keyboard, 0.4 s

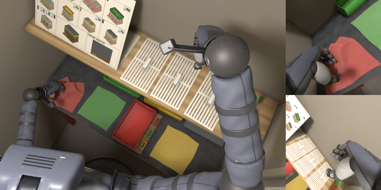R 155 579 321, 1 100 0, 14 -1 99, 37, tips 15 21 124, 21 73 126, 4 73 125, -12 74 122, -27 76 109. L -437 1353 498, -1 100 -1, -51 -1 -86, 37, tips 15 -21 124, 21 -73 126, 4 -73 126, -13 -73 122, -28 -75 109. Base. Camera 2115, 2 94 35, 100 -3 0

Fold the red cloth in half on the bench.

R> d7 f10 s17 i1 q2 l3 x1
